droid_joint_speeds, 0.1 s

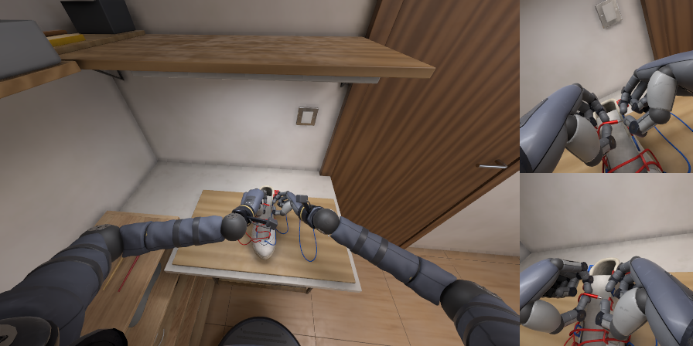R joints 33 38 -62 105 23 -31 94, 523 -8 998, 5 80 -59, 100 -8 -2, 6, tips 17 32 106, 18 61 108, 6 44 73, -10 41 65, -21 38 59. L joints 45 34 -82 113 -12 -62 95, 527 18 1002, 39 -32 -87, -91 3 -42, 0, tips 17 -36 106, 19 -53 108, 6 -44 67, -10 -41 59, -21 -40 54. Torso joints 846. Base. Camera 132 7 1560, 71 6 -70, 8 -100 0

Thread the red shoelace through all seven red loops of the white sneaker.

[-0.12, 0.01, 0.04, -0.12, -0.07, 0.18, 0.01, 0.95, 0.000, 0.000, 0.000, 0.000, 0.000, 0.000, 0.000, 0.000, 0.000, 0.000, 0.000, 0.000, 0.000, 0.000, 0.000, -0.02, -0.04, -0.03, -0.13, -0.02, 0.07, -0.08, 1.00, 0.000, 0.000, 0.000, 0.000, 0.000, 0.000, 0.000, 0.000, 0.000, 0.000, 0.000, 0.000, 0.000, 0.000, 0.000, 0.006, 0.000, 0.000, 0.00]
